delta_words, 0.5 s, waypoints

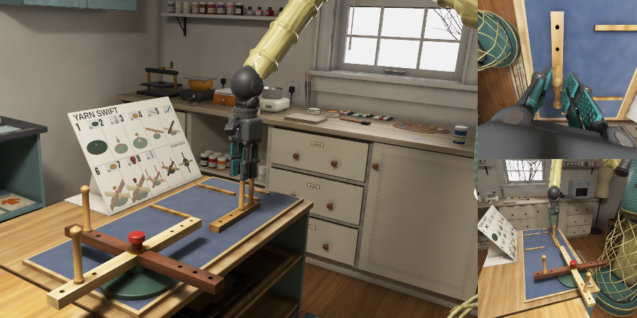R 27 382 1188, 0 100 0, -66 0 75, 29. Base. Camera 525, 1 28 96, 100 -4 0

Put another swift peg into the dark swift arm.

R down 62 tipaway 0 B500500500
